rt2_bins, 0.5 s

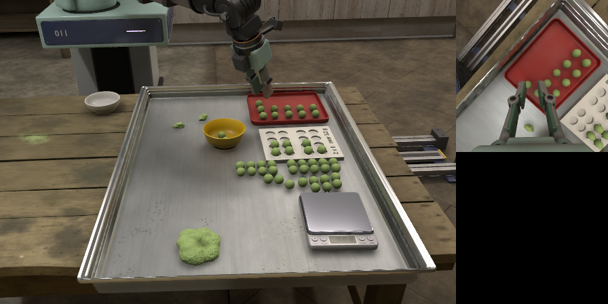R 407 455 58, -26 26 -93, 70 71 0, 22. Camera 1375 340 494, -85 3 -53, 4 100 -2

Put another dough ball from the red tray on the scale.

0 126 127 123 128 128 128 197
